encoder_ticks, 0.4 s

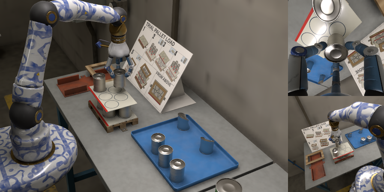R joints -41 22 -25 92 9 68 3, 491 172 198, 0 -1 -100, 98 20 0, 49, tips 0 -32 146, 28 16 146, -28 17 146. Torso joints 536. Base. Camera -111 -1189 1048, 39 74 -55, 89 -46 1
1583,2298,1766,3096,2156,2825,2078,49,0,-32,146,28,16,146,-28,17,146,536,0,0,2048

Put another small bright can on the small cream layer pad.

1560,2313,1783,3134,2163,2773,2108,34,0,-11,138,2,1,133,0,0,132,536,0,0,2048
